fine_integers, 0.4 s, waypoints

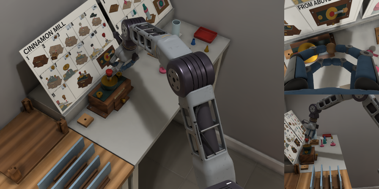R 912 -327 141, 29 -7 -95, -24 -97 0, 20, tips 18 -19 131, 18 17 131, -18 7 126, -18 -6 126. Camera 252 534 1194, 36 -55 -75, -83 -55 1
91186,-32716,14146,30451,-3766,4714,1958,1763,-1866,13130,1842,1692,13076,-1842,654,12627,-1842,-634,12602

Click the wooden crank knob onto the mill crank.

91186,-32717,14472,30474,-3765,4716,472,1795,-758,12516,1842,204,12293,-1842,285,12439,-1842,-242,12396
